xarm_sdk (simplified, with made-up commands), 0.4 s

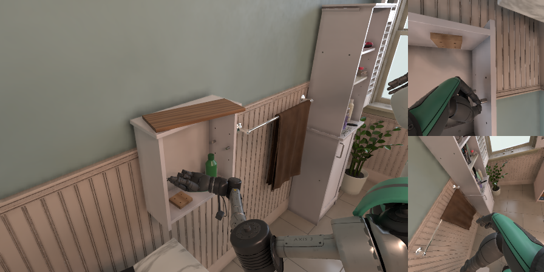R 245 -482 431, 74 36 -57, 12 -90 -42, 96, tips 15 -12 123, 21 106 124, 4 106 125, -13 107 122, -28 104 102. L 658 279 171, 39 73 55, -82 0 58, 0, tips 14 -39 123, 17 -51 125, 6 -44 68, -10 -41 61, -22 -40 55. Camera 49 684 704, 66 -61 -45, -68 -73 -2
right.set_servo_cartesian([244.8, -481.8, 430.7, -143.9, -45.2, -20.1])
right.set_gripper_position(850)
right.move_thumb(14.9, -12.0, 123.1)
right.move_index(21.1, 105.6, 124.2)
right.move_middle(3.9, 106.3, 125.3)
right.move_ring(-12.5, 106.7, 121.6)
right.move_little(-28.1, 104.4, 102.2)
left.set_servo_cartesian([658.0, 279.1, 170.9, 46.3, 36.8, 122.0])
left.set_gripper_position(0)
left.move_thumb(14.3, -39.4, 123.5)
left.move_index(17.3, -50.9, 125.1)
left.move_middle(6.5, -44.1, 67.8)
left.move_ring(-9.8, -40.9, 60.6)
left.move_little(-21.7, -40.1, 54.8)

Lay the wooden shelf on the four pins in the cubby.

right.set_servo_cartesian([244.2, -482.2, 430.8, -143.9, -45.2, -20.1])
left.set_servo_cartesian([654.0, 266.6, 177.3, 47.7, 39.1, 123.1])
left.set_gripper_position(4)
left.move_thumb(14.3, -42.7, 122.1)
left.move_index(17.9, -49.9, 124.8)
left.move_middle(6.5, -44.1, 67.3)
left.move_ring(-9.9, -40.9, 60.6)
left.move_little(-21.4, -40.2, 54.8)
